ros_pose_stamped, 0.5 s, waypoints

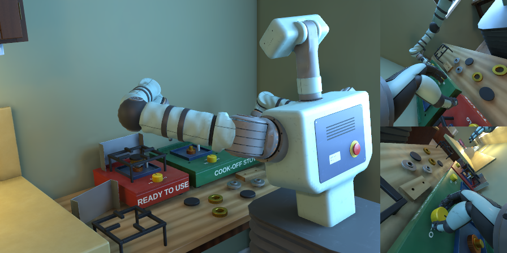R 579 -330 96, 0 3 -100, 10 99 3, 31, tips 13 15 104, 21 57 105, 6 60 105. L 515 111 254, -1 -3 -100, 13 99 -3, 50, tips 13 -8 104, 20 -71 105, 6 -71 106. Base. Camera -661 1021 724, 74 -61 -28, -64 -76 -4
right_pose: {position: {x: 0.5791, y: -0.3301, z: 0.0958}, orientation: {x: 0.048, y: 0.999, z: 0.015, w: 0.001}}
right_gripper: {position: 0.0313}
right_thumb: {thumb_x: 0.0128, thumb_y: 0.0150, thumb_z: 0.1044}
right_index: {index_x: 0.0213, index_y: 0.0575, index_z: 0.1049}
right_middle: {middle_x: 0.0057, middle_y: 0.0605, middle_z: 0.1050}
left_pose: {position: {x: 0.5149, y: 0.1110, z: 0.2541}, orientation: {x: -0.066, y: -0.998, z: 0.016, w: 0.002}}
left_gripper: {position: 0.0502}
left_thumb: {thumb_x: 0.0130, thumb_y: -0.0082, thumb_z: 0.1045}
left_index: {index_x: 0.0200, index_y: -0.0706, index_z: 0.1054}
left_middle: {middle_x: 0.0056, middle_y: -0.0713, middle_z: 0.1055}
base: {forward: 0.0000, left: 0.0000, turn_left: 0.000}

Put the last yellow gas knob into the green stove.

right_pose: {position: {x: 0.5519, y: -0.3077, z: 0.1245}, orientation: {x: 0.104, y: 0.994, z: 0.013, w: 0.001}}
right_gripper: {position: 0.0599}
right_thumb: {thumb_x: 0.0130, thumb_y: 0.0007, thumb_z: 0.1039}
right_index: {index_x: 0.0204, index_y: 0.0762, index_z: 0.1050}
right_middle: {middle_x: 0.0061, middle_y: 0.0781, middle_z: 0.1052}
left_pose: {position: {x: 0.5154, y: 0.1107, z: 0.2536}, orientation: {x: -0.066, y: -0.998, z: 0.016, w: 0.002}}
left_gripper: {position: 0.0501}
left_thumb: {thumb_x: 0.0130, thumb_y: -0.0083, thumb_z: 0.1045}
left_index: {index_x: 0.0199, index_y: -0.0708, index_z: 0.1054}
left_middle: {middle_x: 0.0056, middle_y: -0.0711, middle_z: 0.1055}
base: {forward: -0.0001, left: 0.0001, turn_left: 0.000}
